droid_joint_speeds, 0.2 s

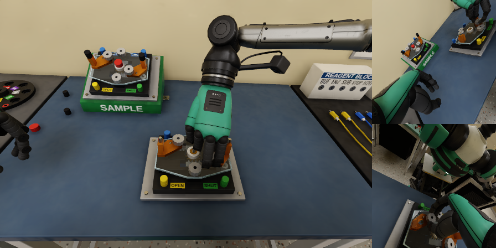R joints 129 49 -118 107 143 -88 -106, 380 -151 80, -3 1 -100, -89 46 3, 18, tips 15 30 124, 24 64 125, 6 64 125, -10 40 58, -21 40 53. L joints 40 67 -11 133 82 -82 10, 429 205 109, 0 0 -100, -77 64 0, 21, tips 15 -28 125, 24 -65 126, 6 -64 126, -10 -40 66, -22 -39 60. Torso joints 181. Base. Head -16 32. Camera 176 -23 380, 69 -23 -68, -26 -96 6

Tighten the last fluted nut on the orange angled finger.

[-0.01, -0.05, 0.02, -0.04, -0.01, -0.04, -0.04, 0.95, -0.016, -0.066, 0.026, 0.004, 0.037, 0.010, 0.002, 0.033, 0.011, 0.007, -0.002, 0.000, -0.001, -0.003, 0.009, -0.03, 0.01, 0.02, -0.01, 0.01, 0.02, -0.02, 0.78, 0.000, 0.000, 0.000, 0.000, 0.000, 0.000, 0.000, 0.000, 0.000, 0.000, 0.000, 0.000, 0.000, 0.000, 0.000, 0.000, 0.000, 0.000, 0.00, 0.00, 0.00]
